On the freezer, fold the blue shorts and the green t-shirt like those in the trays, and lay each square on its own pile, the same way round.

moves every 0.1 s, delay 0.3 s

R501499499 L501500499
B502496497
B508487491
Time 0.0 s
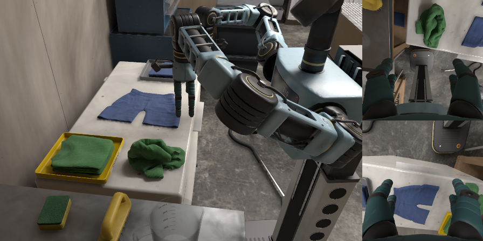C536 R523636523500600500506500400112t519434631i519566631m481566631r481434631e587592563 L503617436500600500494500600111t519566631i519434631m481434631r481566631e533576366

B516474482
L499500504 B523462474
R498503506 B528453468
B531448466
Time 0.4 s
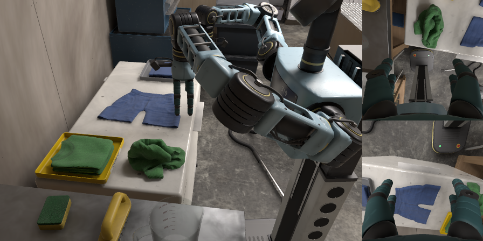C536 R523635526500600500505500400112t519434631i519566631m481566631r481434631e587592565 L502617439500600500496500600111t519566631i519434631m481434631r481566631e531576369

B531448465
B528453468
B523461473
B517472481
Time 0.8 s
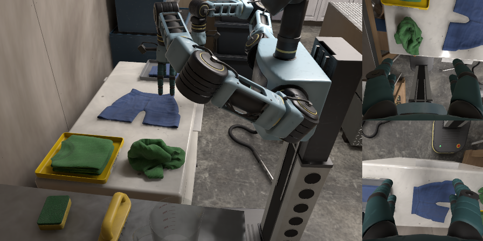C536 R517636555500600499495499400112t519434631i519566631m481566631r481434631e586592584 L488617470500600500505500600111t519566631i519434631m481434631r481566631e513576394

B509485490
B503492497
B501488500
B502477500
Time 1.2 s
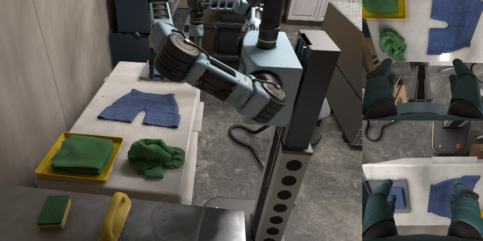C536 R516636575500600499488499401112t519434631i519566631m481566631r481434631e587592601 L482617493500600499512501599111t519566631i519434631m481434631r481566631e499576417

B503464500
B505454500
B506448500
B506445500
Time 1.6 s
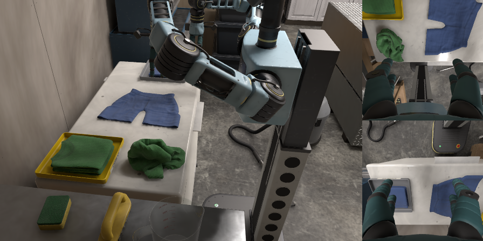C536 R517635579500600500488500401112t519434631i519566631m481566631r481434631e587592607 L482617497500600501512499599111t519566631i519434631m481434631r481566631e499576423

B506446500
B505449500
B505456499
B504465500
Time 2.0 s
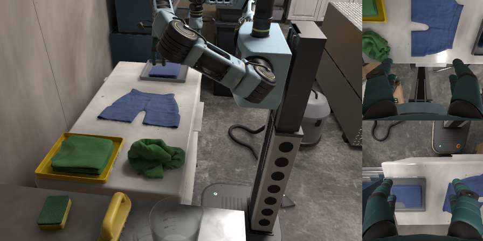C536 R517636604500600499488499401112t519434631i519566631m481566631r481434631e588592628 L482617522500600500512500599111t519566631i519434631m481434631r481566631e499576445

B503476500
B501489500
hold
hold
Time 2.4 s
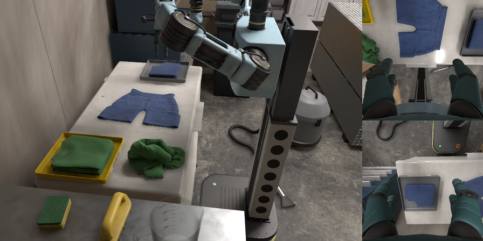C536 R517636622500600499488499401112t519434631i519566631m481566631r481434631e588592647 L482617539500600499512501599111t519566631i519434631m481434631r481566631e499576463

hold
hold
hold
hold
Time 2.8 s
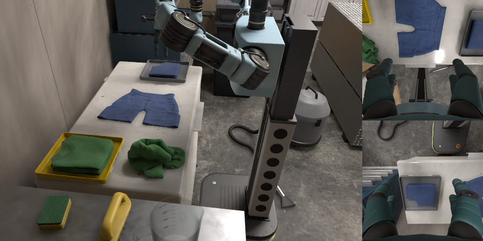C536 R517636621500600500488500401112t519434631i519566631m481566631r481434631e588592650 L482617539500600500512500599111t519566631i519434631m481434631r481566631e499576465

hold
hold
hold
hold
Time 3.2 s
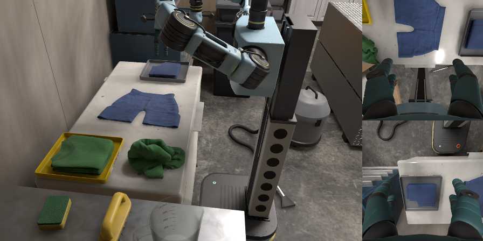C536 R517636623500600499488499401112t519434631i519566631m481566631r481434631e588592650 L482617540500600500512500599111t519566631i519434631m481434631r481566631e499576466

hold
R499500494500497500500t500509500i500491500m500491500r500509500 L502501496500497500500t500490500i500510500m500510500r500490500
R496499487500493500500t500512500i500488500m500488500r500512500 L502503492500493500500t500488500i500512500m500512500r500488500
R494500480500490500500t500511500 L503505488500490500500t500489500i500512500m500512500r500488500
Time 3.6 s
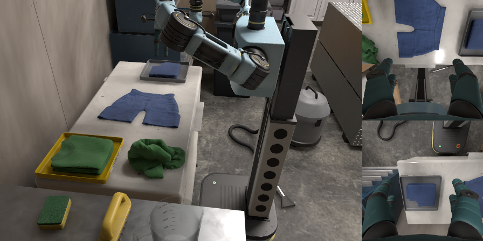C536 R517636622500600500488500401112t519434631i519566631m481566631r481434631e588592650 L482617540500600500512500599111t519566631i519434631m481434631r481566631e499576466

R492500477500488500500t500511499i500490499m500490499r500510499 L503507486500488500500t500489500i500511500m500511500r500489500
R491502476500487500500t500511500i500489500m500489500r500511500 L504508485500487500500t500489500i500511500m500511500r500489500
R490503475500486500500t500511500i500489500m500489500r500511500e450557506 L504510485500486500500t500489500i500511500m500511500r500489500
R489504473500485501500t500512500i500488500m500488500r500512500e451550500 L505511484500485500500t500489500i500511500m500511500r500489500
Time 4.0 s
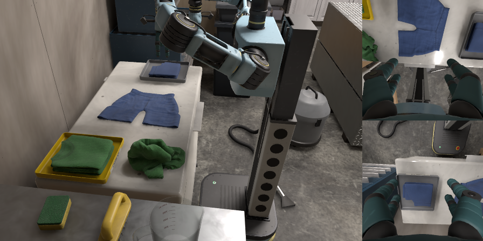C536 R516636618500600500496500400093t519446631i519555631m481555631r481445631e584596651 L483618538500600500504500600092t519554631i519445631m481445631r481555631e499576464

R489505471500483501500t500512500i500489500m500489500r500511500e454535495 L505513483500483500500t500489500i500511500m500511500r500489500
R489506469501482500500t500512500i500489500m500489500r500511500e459521494 L505515482500482500500t500489500i500511500m500511500r500489500
R489508468501481500500t500505500i500488500m500488500r500512500e463513493 L506518482500481500500t500490500i500511500m500511500r500489500
R488509468500481500500t500505500i500495500m500495500r500505500e466509492 L506520482500481500500t500495500i500505500m500505500r500495500
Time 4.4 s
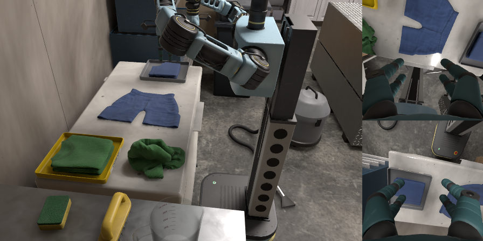C536 R513637611500600499512499401067t519460631i519543631m481543631r481457631e570612653 L484622533500600500488500599067t519541631i519457631m481457631r481543631e499577459

R487511468500481500500t500503500i500495500m500495500r500505500e467508491 L507522482500481500500t500496500i500505500m500505500r500495500
R487512467499480500500t500504499i500496499m500496499r500504499e467508489 L507523482500480500500t500497499i500504499m500504499r500496499
R487514467500479501500t500510498i500485497m500485497r500515497e469505489 L507525482500480500500t500492498i500512497m500512497r500488497
R488516467500479501500t500503499i500495499m500495499r500505499e472502489 L507526482500479500500t500497499i500504499m500504499r500496499
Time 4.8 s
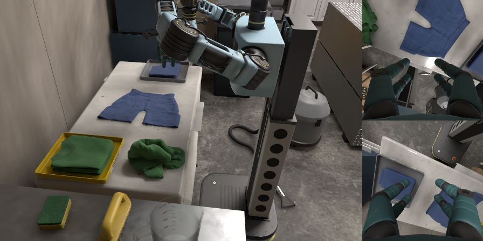C536 R509640600501600500533500405048t519468631i519532631m481532631r481468631e557618651 L485628528500600500467500595047t519531631i519467632m481467632r481533632e500578453

R488517468500479501500t500499500i500501500m500501500r500499500e474498489 L507528482500479499500t500501500i500500501m500500501r500500501
R488518468499479500500e476495490 L508529483500479499500t500504501i500496501m500496501r500504501
R488519469499479500500t500497501e476493488 L508530483500479500500
R488520470499479500500e477492488 L508531484500479500500
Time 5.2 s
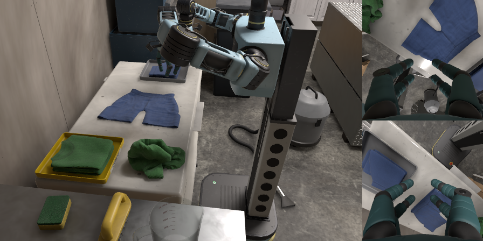C536 R504646588500600501556500417034t519474630i519525630m481525630r481475630e544619646 L488637521500600500444500583036t519526630i519474630m481474630r481526630e501580446

R488521471500479501500e478495488 L508531485500479500500
R488522471500479501500 L508532485500479500500
R489522472500480501500 L508532485500480500500
R489522473499480501500 L508532486500480500500
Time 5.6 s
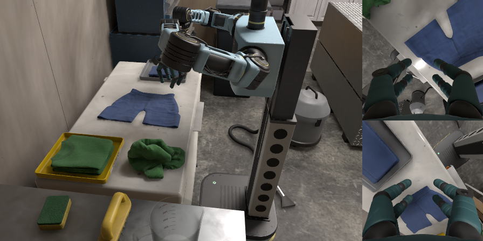C536 R500652580501600500572499431041t519471631i519529631m481529631r481471631e538618643 L490646517500600500428500569041t519529631i519471631m481471631r481529631e501582442

R490522474499481501500 L508531487500481500500
R490522475499482501500 L508531488500482500500
R491523477500483500500 L508530489500483500500
R492525479500485500500 L508530490500485500500e499507496
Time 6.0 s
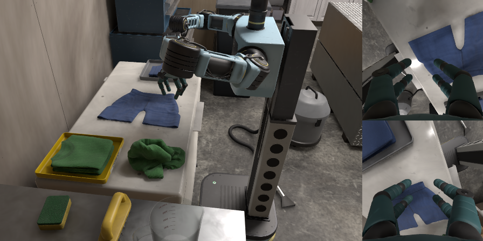C536 R496659571500600500586500450042t519471631i519529631m481529631r481471631e531619638 L492657512500600500414500550042t519529631i519471631m481471631r481529631e502585438

R493528481500486500500 L508531490500486500500
R494530482500488501500 L507531491500488500500
R494530484499489501500 L507530493500489500500
R495529486499490501500 L506527494500490500500
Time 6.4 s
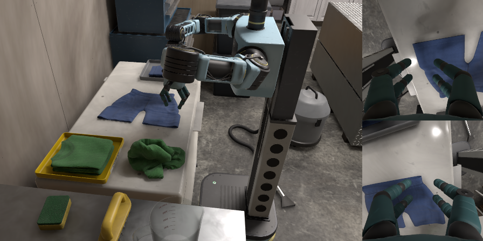C536 R493667563501600500594499467042t519471631i519529631m481529631r481471631e525623632 L494667509500600500406500533042t519529631i519471631m481471631r481529631e501589436

R495525488499491501500 L505524494500491500500
R497517492 L504516496
hold
hold
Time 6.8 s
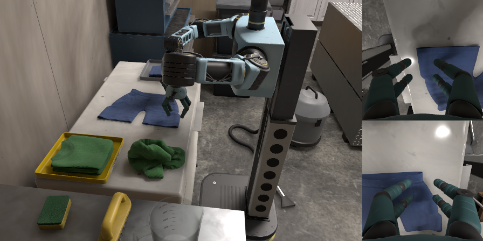C536 R491677558500600500598500479042t519471631i519529631m481529631r481471631e523627627 L496677506500600500402500521042t519529631i519471631m481471631r481529631e500592436

R501500500500500500500
hold
hold
hold
hold
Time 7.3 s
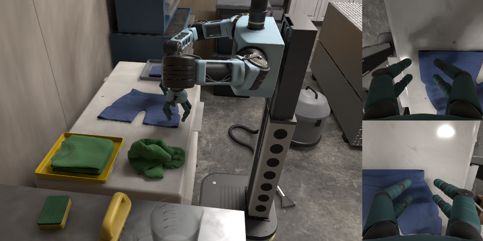C536 R490680556500600500599500483042t519471631i519529631m481529631r481471631e522629626 L497680506500600500401500517042t519529631i519471631m481471631r481529631e500594436

R502499500
hold
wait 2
R501504499 L502504500
R501508499 L502508500
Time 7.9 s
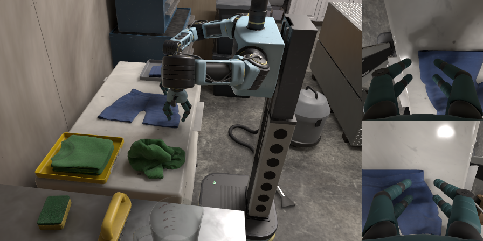C536 R490680556500600500599500483042t519471631i519529631m481529631r481471631e522629626 L497680506500600500402500517042t519529631i519471631m481471631r481529631e500594436

R501511498 L503511500
R501512498 L503512500
R501513498 L503513500499499501500
R501512499 L503512500
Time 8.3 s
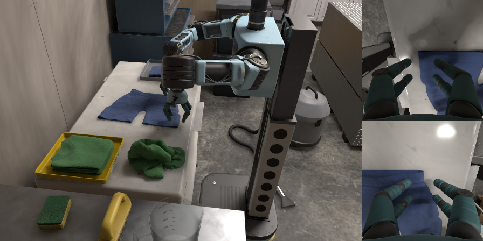C536 R490682556500600500598500483042t519471631i519529631m481529631r481471631e522630626 L497682506500600500402500517042t519529631i519471631m481471631r481529631e500595436

R501509499500499501500 L502509500
hold
hold
hold
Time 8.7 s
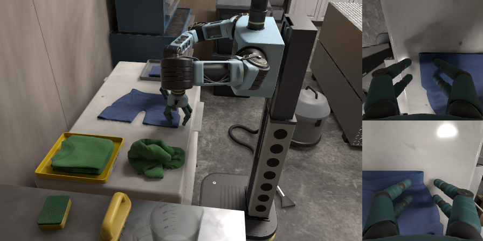C536 R490686556500600500599500483042t519471631i519529631m481529631r481471631e522631625 L498686506500600499401500517042t519529631i519471631m481471631r481529631e499596438

hold
L501500500
R501501500
R501502500 L501501500
R501503500
R501503500 L501501500
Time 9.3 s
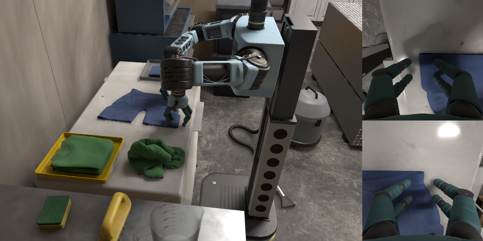C536 R490687555500600500599500484042t519471631i519529631m481529631r481471631e523632625 L498687506499600499401500517042t519529631i519471631m481471631r481529631e498597438

L501501500
R501502500
L501501500
hold
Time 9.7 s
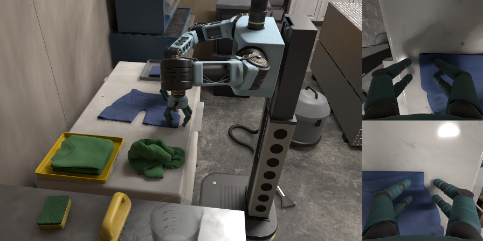C536 R490688555499600500599500484042t519471631i519529631m481529631r481471631e523632625 L498687506499600499401500517042t519529631i519471631m481471631r481529631e498597438

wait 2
L501501500
R501502500
hold
L501502500
R501502500500500499500
hold
L501502500500500499500r500500501
hold
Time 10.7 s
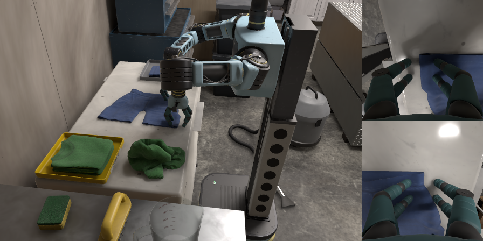C536 R490688555499600500599501484042t519471631i519529631m481529631r481471631e523632625 L498688506499600499401499516042t519529631i519471631m481471631r481529631e498598438

hold
Rt500500501r500500501
hold
Lt500501500
R501503500
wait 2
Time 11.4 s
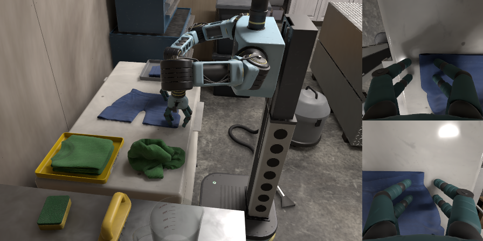C536 R490688555499600501599501484042t519471631i519529631m481529631r481471631e522632625 L498688506499600500401499516042t519529631i519471631m481471631r481529631e498598438

Rt500506500i500496501m500496501r500506500 Lt500496500i500505500m500505500r500495500
R501502501
Ri500496500m500496500 Lt500495500
Rt500506500i500495500m500495500r500506500 L502502499t500495500i500505500m500505500r500495500
Rt500506500i500494500m500494500r500506500 Li500505500m500505500r500495500
Rr500506500 Lt500496500i500505500m500505500r500495500
Rt500505500i500495500m500495500r500506500 Lt500496500i500505500m500505500r500495500
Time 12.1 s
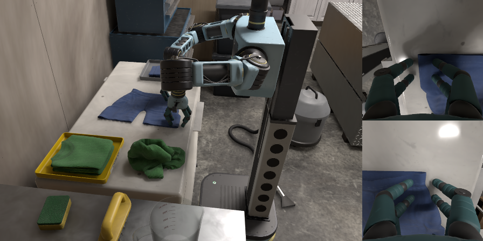C536 R490688556499600501599501484034t519475631i519526631m481526631r481476631e522632625 L497688506499600500401499516034t519525631i519475631m481475631r481526631e498598438

Rt500505500i500494500m500494500r500506500 Lt500496500i500505500m500505500r500495500
Rt500505500i500494500m500494500r500506500 Lt500496500i500505500m500505500
R502503500t500505500i500494500m500494500r500506500 Lt500496500i500505500m500505500r500496500
Rt500505500i500494500m500494500r500506500 Lt500496500i500505500m500505500r500496500
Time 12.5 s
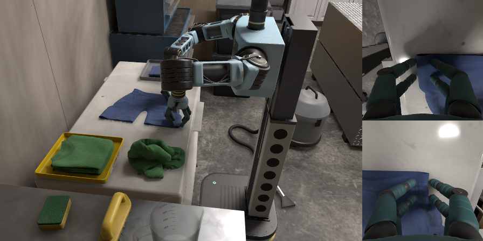C536 R490688556499600500599501484023t519481631i519520631m481521631r481481632e522632625 L498688506499600500401499517025t519522631i519480631m481480631r481522631e498598438

Rt500505500i500494500m500494500r500506500 Lt500496500i500505500m500505500r500496500
R501502500t500505500i500494499m500494499r500506499 Lt500501500i500505500m500505500r500501500
Rt500505500i500494499m500493499r500506499 L501503499i500505500m500505500
R501503500t500505500i500494499m500493499r500506499 Li500505500m500505500
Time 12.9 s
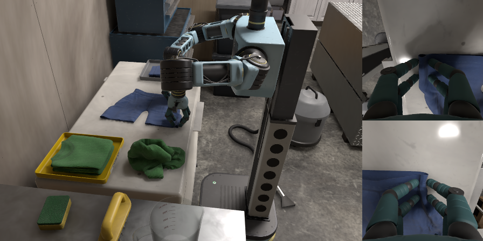C536 R490688556499600500599501484011t519487631i519514632m481515632r481487632e523632625 L498688506499600500401499517014t519517631i519486631m481486631r481518631e498598438

Rt500505500i500494500r500506500 Li500505500m500506500
Rt500501500i500494500m500493500 L500502500i500505500m500506500
R501503501i500493499m500492499r500502499 Li500505500m500506500r500502501
R501503501t500512495i500481491m500481491r500518491 Li500505500m500506500
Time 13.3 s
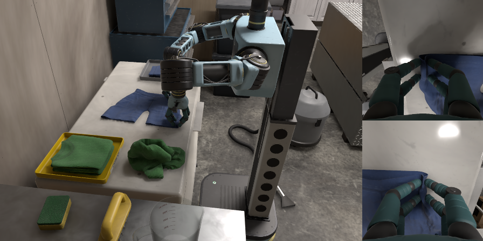C536 R490688555499600500599501484004t519491631i519511632m481511632r481490632e522632625 L498688506499600500401499517010t518517630i519491631m481490631r481519630e498598438

Rt500522488i500467478m500467478r500532479 Li500505500m500507500
Rt500530481i500459466m500459466r500541467 Lt500496499i500508496m500509496r500493498
R501502501 Lt500485494i500523485m500523485r500476490
Lt500475488i500534472m500533472r500463479
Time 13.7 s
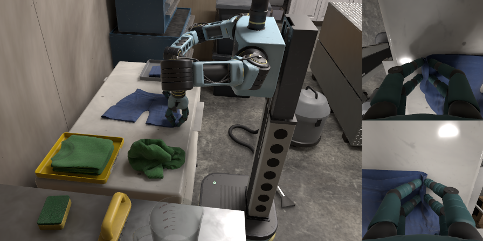C536 R490688555499600500599501484001t519491631i519509633m481508633r481491632e522632625 L498688506500600500401500517005t518517630i519496631m481495632r481519630e498598438

Lt500473485i500536468m500534469r500462475
L502502499t500474486r500462476
hold
R500503501 Li500535469
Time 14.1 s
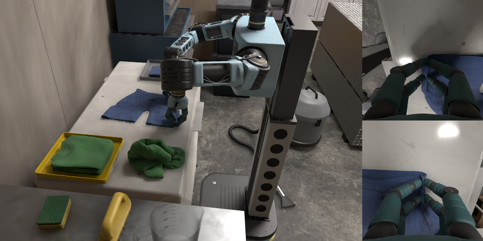C536 R490688555500600500599500484000t519492631i519508632m481508632r481492631e522632625 L498688506500600500401500516000t518515629i519499630m481500630r481516630e498598438

hold
L501503500
hold
R501502501
hold
L501502499
R500503500
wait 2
R501502501
L500503500
hold
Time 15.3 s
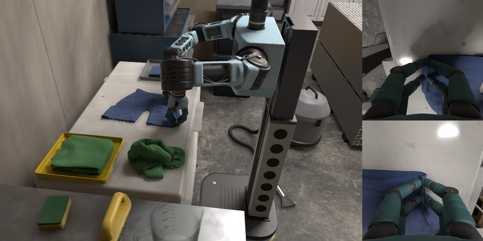C536 R490688555500600500599500484000t519492631i519508632m481508632r481492631e522632625 L498688506499600500401500517000t518515629i519499630m481500630r481516630e498598438

hold
R500503501 L501502500
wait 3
R500500501 L500497500
R499497501 L498491500
R499493501 L497485500
R498490501 L496480500
R498487501 L495477501
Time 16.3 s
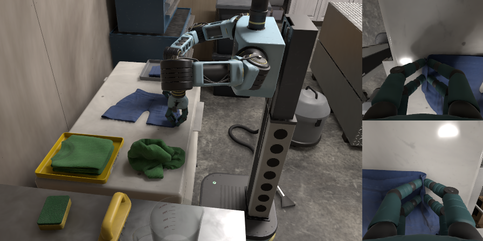C536 R490688555500600500599500484000t519492631i519508632m481508632r481492631e522632625 L497687506500600499401500517000t518515629i519499630m481500630r481516630e498597438

R497486501500501500500 L493476501
R495486501 L491475502501501500500
R494486501 L489475502
R493486501 L487474502
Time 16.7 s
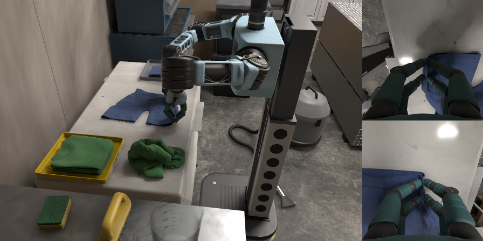C536 R489685556500600500599500484000t519492631i519508632m481508632r481492631e522631625 L496681506500600500401500517000t518515629i519499630m481500630r481516630e499595437

R491485502 L485473502500500501500
R490484502 L482473503500500502500
R488484503 L479473504500500503500
R487485503 L477475505500500503500e501489505
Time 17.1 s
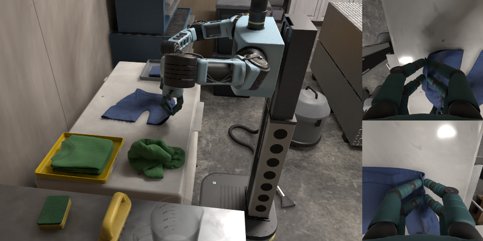C536 R487680556500600500599500483000t519492631i519508632m481508632r481492631e521629624 L492673506500600500402500517000t518515629i519499630m481500630r481516630e501592435

R486486503 L476477505500500503500e500490506
R485488503 L474480505500500503500e499492507
R485490503 L474483505501500503500e498496507
R485491503 L473486505501500503500e498496507
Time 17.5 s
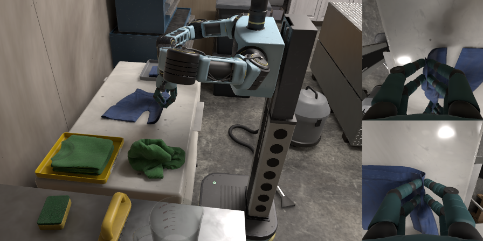C536 R483675557500600500598500483000t519492631i519508632m481508632r481492631e520627624 L485664508497600500402497517000t518515629i519499630m481500630r481516630e502589435

R485492503 L473488505501500504500e497497508
R486493503 L473490505500500504500
R486494503 L474491505500500504500
R486495503 L474492505500500504500
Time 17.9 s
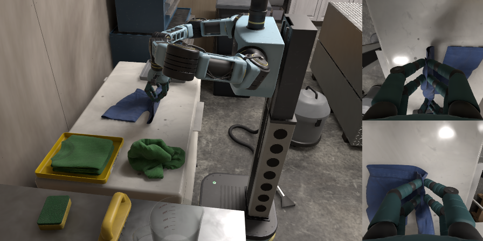C536 R477671558501600500598499483000t519492631i519508632m481508632r481492631e518624622 L474658509494600501402494517000t518515629i519499630m481500630r481516630e501587438

R486496503 L474493505501500504500
R487497503 L475495504
R488497503 L477497504501500503500
R489498503 L480498503500500503500
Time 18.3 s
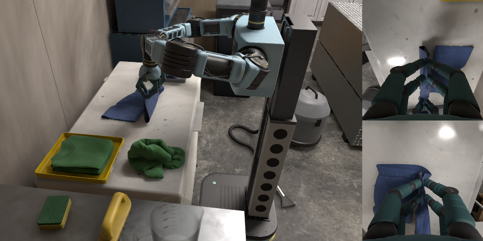C536 R472670559501600500598499483000t519492631i519508632m481508632r481492631e517623621 L466656511491600501402491517000t518515629i519499630m481500630r481516630e500586440

R491499503 L483498503
R494499502 L489498502
hold
hold
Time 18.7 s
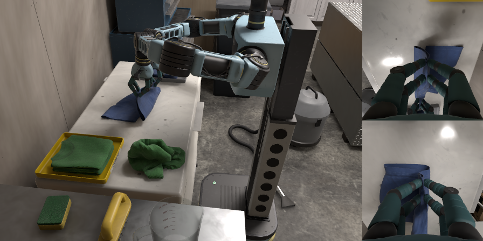C536 R468669560500600500598500483000t519492631i519508632m481508632r481492631e516622619 L458655512488599502402488517000t518515629i519499630m481500630r481516630e499587443

hold
hold
R499500501 L495500501500500501500
R496501501 L489501503
R493502502500500499500 L484503504
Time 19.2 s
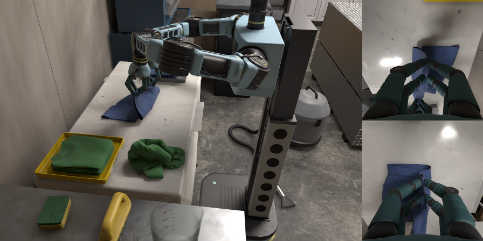C536 R467669560500600500598500483000t519492631i519508632m481508632r481492631e515622618 L456655513487599502402487517000t518515629i519499630m481500630r481516630e498587444

R491502503 L481504505501500501500
R490502504500500498500 L478506506
R489503504500500498500 L477506506501500502500
R489504503 L476508507
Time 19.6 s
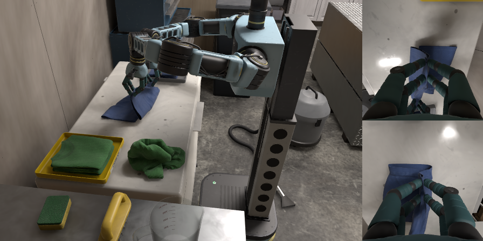C536 R464670560501600500598499483000t519492631i519508632m481508632r481492631e514622617 L452656514487599502402486518000t518515629i519499630m481500630r481516630e497588447

R488505503499499498500 L475510507500500502500
R488505504499499498500 L474512507500501502500
R488506504499500497500 L474513506
R488507504500500497500 L475516506500501502500
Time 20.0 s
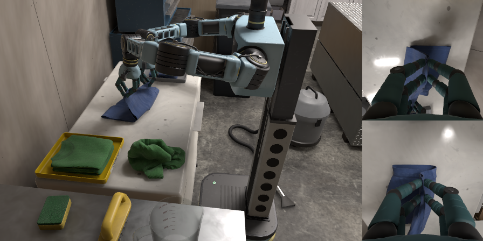C536 R461671561503600500598497483000t519492631i519508632m481508632r481492631e513622616 L444658516486599502403485518000t518515629i519499630m481500630r481516630e495591451

R487508504500500497500 L475518506
R488510504500500497500 L476521506500501502500
R488511504500500497500 L477522506
R490512504500500497500 L479523505500501502500
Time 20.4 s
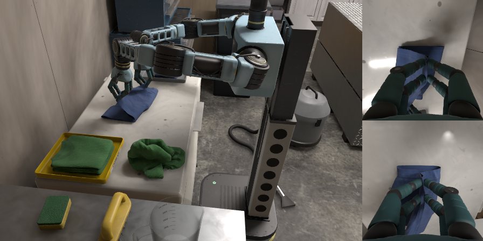C536 R456673562507600499598493483000t519492631i519508632m481508632r481492631e512622613 L436663518485599502403485519000t518515629i519499630m481500630r481516630e493595457

R492512504500500497500 L482524504
R494512503 L485524503500500502500
R495512502500500498500 L488524503
R496512502500500498500 L490523502
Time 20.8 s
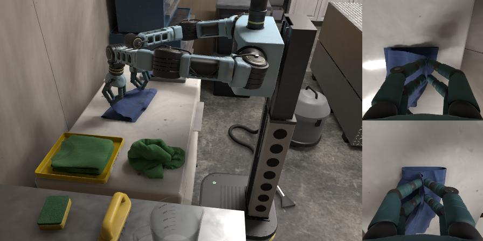C536 R452677563511599498598489483000t519492631i519508632m481508632r481492631e510622608 L428670520484599503403484520000t518515629i519499630m481500630r481516630e491601464

R496512502 L492522502
R498511502500500498500 L494521500
R499510502 L496518500
L498512499
